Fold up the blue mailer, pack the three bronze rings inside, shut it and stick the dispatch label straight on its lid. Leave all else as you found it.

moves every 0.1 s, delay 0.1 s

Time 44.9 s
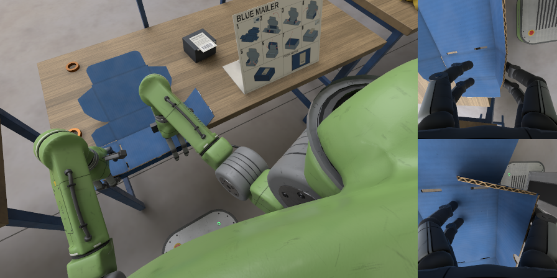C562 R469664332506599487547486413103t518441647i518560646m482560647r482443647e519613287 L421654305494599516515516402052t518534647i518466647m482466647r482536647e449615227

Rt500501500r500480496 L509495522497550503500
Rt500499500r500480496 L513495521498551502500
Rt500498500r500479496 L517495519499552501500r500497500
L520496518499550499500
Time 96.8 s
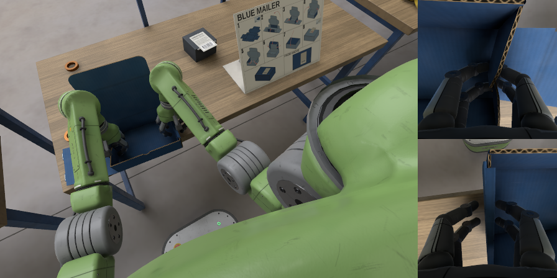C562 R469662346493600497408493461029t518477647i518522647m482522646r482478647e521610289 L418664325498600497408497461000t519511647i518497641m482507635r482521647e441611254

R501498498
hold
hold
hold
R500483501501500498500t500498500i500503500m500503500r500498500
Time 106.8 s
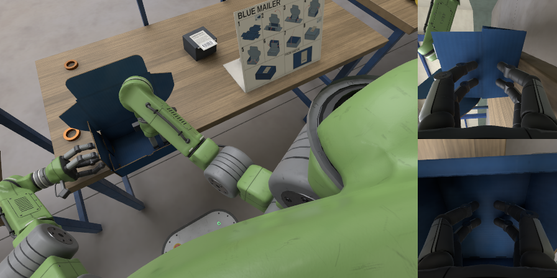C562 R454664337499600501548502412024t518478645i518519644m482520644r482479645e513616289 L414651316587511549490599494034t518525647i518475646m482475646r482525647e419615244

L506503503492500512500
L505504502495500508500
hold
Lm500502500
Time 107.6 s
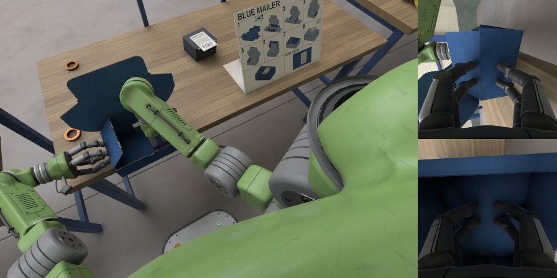C562 R454664337499600501547502412025t518478645i518519644m482520644r482479645e513617289 L414652316584526548478597487036t518525647i518473647m482473647r482525647e422615243

L506508505492500513500m500505500
L506509504492500512500i500505500
L505509503493500510500i500506500m500506500
L506510503493500510500i500507499m500507499
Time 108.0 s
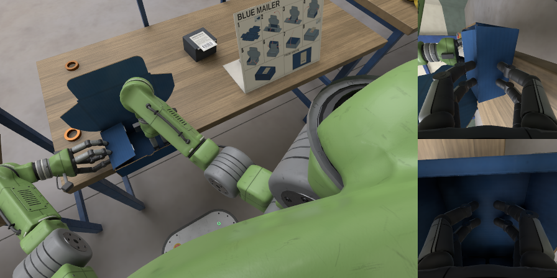C562 R454665338499600502547502412025t518478645i518519644m482519644r482479645e513617290 L415653318579541545464591480038t518525647i518471647m482471647r482525647e425616243

L506509503493500511500i500509499m500509499
L506510502492500512500i500510498m500511498
L506510502491500513500i500512498m500512498
L506510502489500516500i500513498m500513498
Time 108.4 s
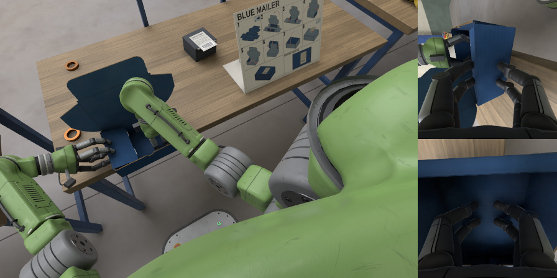C562 R454665337499600502547502412025t518478645i518519644m482519644r482479645e513617290 L416654319572555542452583474040t518525647i518469647m482469647r482525647e429615242

L507509502487500519500i500514498m500514498
L505506502487500521500i500513498
L505506502486500522500m500511498
L506509502486500523500i500508498m500508498
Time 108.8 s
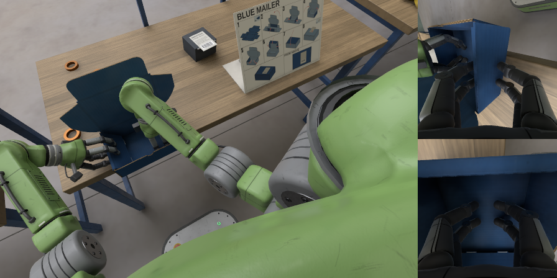C562 R454664337499600501547502412025t518478645i518519644m482520645r482479645e513617289 L418657319555577531433563462031t518525647i518478647m482477647r482525647e434615242

L505509502486500524500m500506498
L505510502485500524500i500503499m500503499
L504507502488500520500i500501499m500501499
L502504501493500512500i500499500m500500499
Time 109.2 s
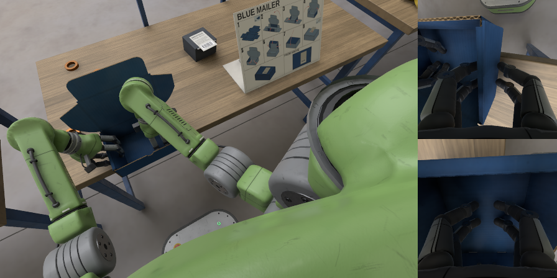C562 R454664337499600501547502412025t518478645i518519644m482520645r482479645e513617289 L419660319526596514417530453027t518525647i518482645m482481645r482525647e439615245

Li500498501m500498500
Li500497501m500498501
Li500497501m500497501
Li500497500m500497501
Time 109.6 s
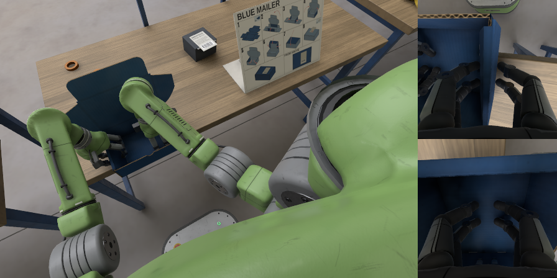C562 R454664337499600501547502412025t518478645i518519644m482520645r482479645e513617289 L419661319520597511415522452030t518525647i518479646m482479646r482525647e440615245

Li500497500
L500501500t500498500i500499500r500498500
L501503500496500506500t500494500r500495500
L501505501492500513500i500499500m500500501r500495500
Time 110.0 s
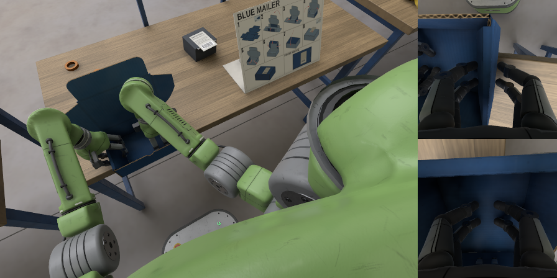C562 R454664337499600501547502412025t518478645i518519644m482520645r482479645e513617289 L419661319519598510415522452033t518524647i518475646m482475646r482524647e440615245

L501504501493500512500t500494500r500495500
L500503500t500500499r500495500
L498502499t500490496i500514496m500515495r500487495
L498501498t500479491i500531488m500532486r500473487
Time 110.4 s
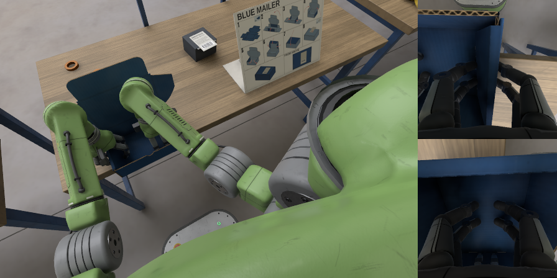C562 R454664337499600501547502412025t518478645i518519644m482520645r482479645e513617289 L419662319506600503413507451030t518520647i518474646m482474647r482519647e441615247

L498500499t500470485i500542478m500543476r500461476
L497499499t500472485r500462476
L499497500i500529483m500530483r500466478
L499495500t500476487i500526486m500527486r500466479
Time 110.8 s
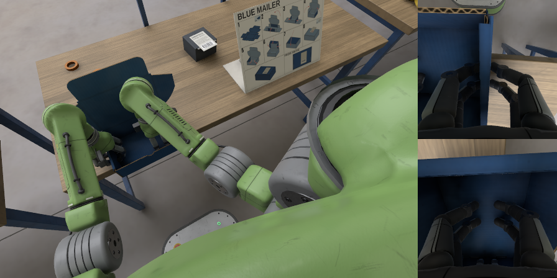C562 R454664337499600501548501412025t518478645i518520644m482520645r482479645e513617289 L418663318507600502413507451003t518510643i518491641m482491641r482510643e441615246

hold
L499495500i500527485m500528485
hold
L500496500
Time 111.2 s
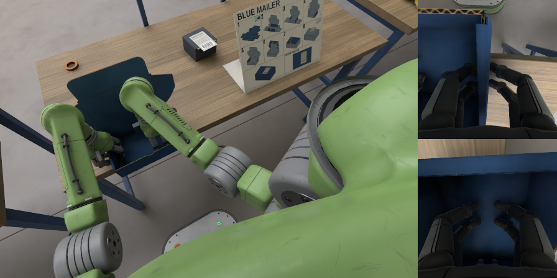C562 R454664337499600501548501412025t518478645i518520645m482520645r482479645e513617289 L417663318507600503413507451003t518508644i518489643m482489643r482508644e441615246

hold
hold
hold
R502497499499499498500
R501483501
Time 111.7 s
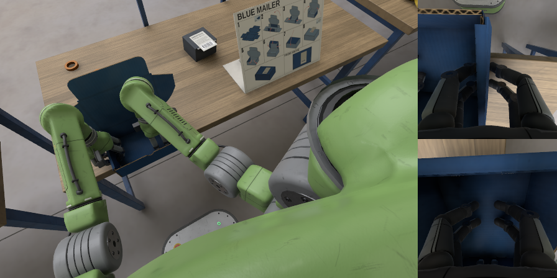C562 R454664337499600501548501412025t518478645i518520645m482520644r482479645e513617289 L417662318507600503413507451003t518508644i518489643m482489643r482508644e441615246

R501468504499499499500r500498501
R503458505500499500500t500499501i500502501m500502501r500498501 L501500499
R506452504r500498500 L504500504
R510452505t500499500 L508500510
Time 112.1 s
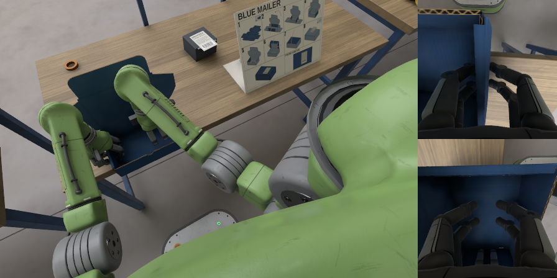C562 R455651338500600500549500413033t518476647i518524647m482524646r482476647e512607290 L417662318507600503413507451003t518508644i518489643m482489643r482508644e441614246

R518468515 L512500516500501500500
R525487526 L514500521
R530498532499501500500 L518500528t500477485i500529483m500529483r500468477
R530499532 L521499533
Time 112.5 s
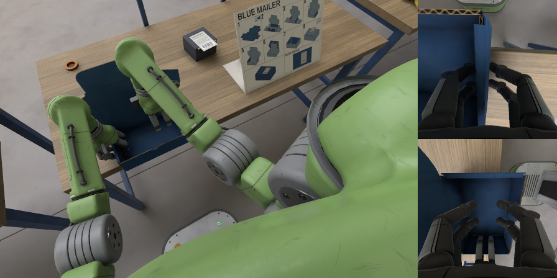C562 R462640346500600500549500413034t518475646i518525647m482525647r482475646e514602294 L422662326507600502413507451003t518508644i518489643m482489643r482508644e441613253

R530499531500501500500 L523499535
R529498530 L523499534501501500500
R525497526 L520499529
R520498520e504495510 L516499523
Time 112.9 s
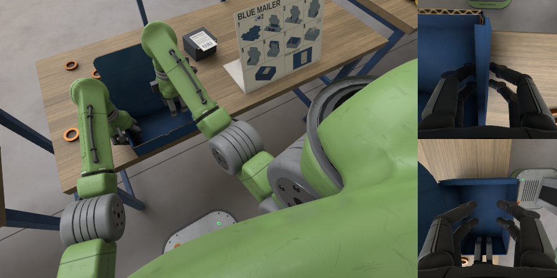C562 R474640358499600499548499412034t518475646i518525647m482525647r482475646e517601299 L431662340506600502412507452003t518508643i518489643m482489643r482508644e443609264

R515499515501501499500e503495508 L511499518e502498517
R512499512 L509499514
R507499507 L505499507
R503498502 L502498502
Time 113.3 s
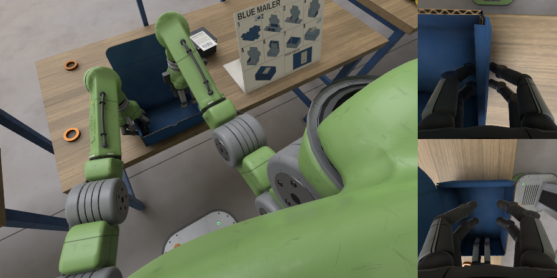C562 R480639365500600499548499412034t518475646i518525647m482525647r482475646e518599302 L436662347506600502412507452003t518508643i518489643m482489643r482508644e444608270

hold
hold
hold
hold
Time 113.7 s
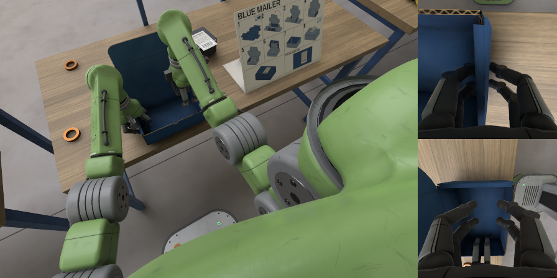C562 R481639365500600500547500412034t518475646i518525647m482525647r482475646e518600302 L436661347506600503412507452003t518508643i518489643m482489643r482508644e444608270

hold
L500499498
hold
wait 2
Lt500488493i500516493m500515493r500482490
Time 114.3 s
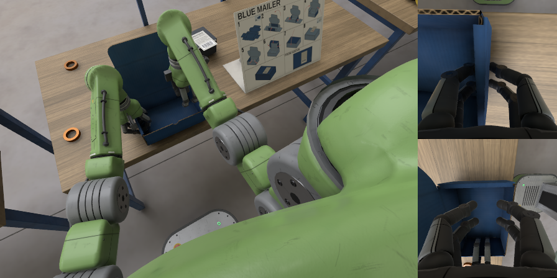C562 R481639365500600500547500412034t518475646i518525647m482525647r482475646e518600302 L436661347506600503412507452003t518508643i518489643m482489643r482508644e444608269

Lt500500501i500501500m500501500r500499500
Lt500501500i500499500m500499500r500501500
Lt500501500i500499500m500499500r500501500
Lt500501499i500499500m500499500r500501499
